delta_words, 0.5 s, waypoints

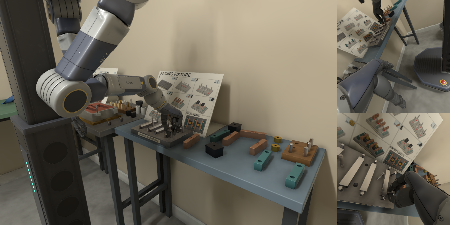R -3 331 792, -1 100 -2, 85 2 53, 6, tips 15 35 124, 24 56 126, 7 56 126, -10 43 56, -22 41 51. L -480 366 887, 0 100 0, -100 0 -1, 96, tips 15 12 123, 21 -106 124, 4 -106 125, -13 -107 122, -28 -104 102. Base. Camera 1203, -1 30 96, 100 4 0

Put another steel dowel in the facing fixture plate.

R right 0 open 16t500493500i499510500m500510500r500498505l500498505 L right 0 tipaway 0
